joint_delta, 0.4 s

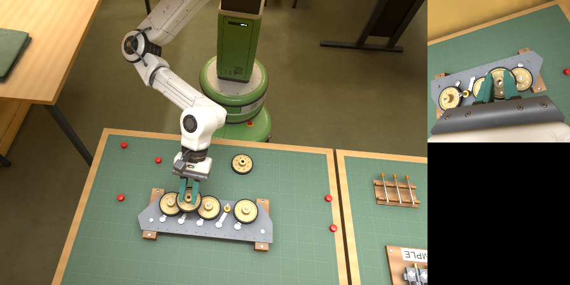R joints -116 -52 71 116 14 -73 -117, 871 -11 129, 63 -1 -78, -2 -100 0, 23. Torso joints 573. Base. Camera 1162 107 949, -50 -9 -86, -20 98 1

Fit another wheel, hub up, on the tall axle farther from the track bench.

R504510496492491507495477 T499 B500500500
